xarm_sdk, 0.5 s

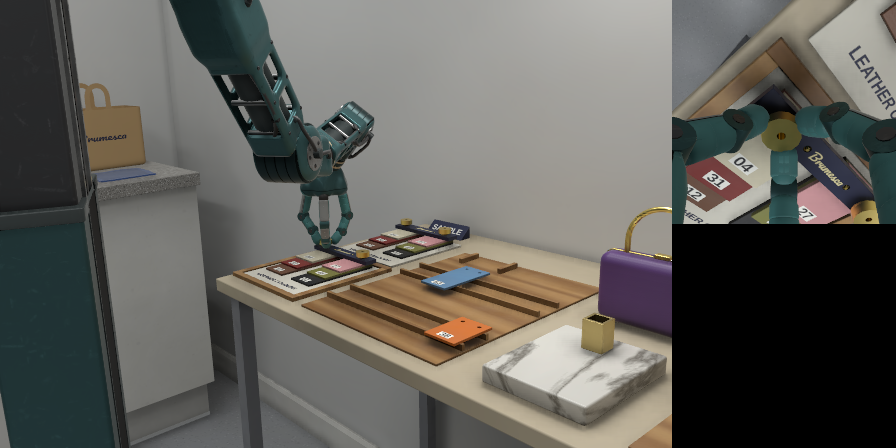R 332 411 842, 0 -1 -100, 68 -74 0, 20, tips 0 -20 152, 15 9 152, -16 9 152. Base. Camera 4 -830 1193, 26 93 -24, 96 -28 -4
arm.set_servo_cartesian([331.8, 410.8, 841.7, 179.8, 0.5, 42.5])
arm.set_gripper_position(116)
arm.move_thumb(0.0, -19.8, 151.9)
arm.move_index(15.0, 8.7, 151.8)
arm.move_middle(-15.6, 9.0, 151.9)
base.move(0.0, 0.0, 0.0)

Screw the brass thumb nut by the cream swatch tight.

arm.set_servo_cartesian([330.6, 411.3, 842.4, 179.7, 0.2, -12.9])
arm.set_gripper_position(36)
arm.move_thumb(0.0, -19.0, 151.6)
arm.move_index(14.7, 8.3, 151.2)
arm.move_middle(-14.7, 8.0, 151.4)
base.move(0.1, 0.0, 0.0)
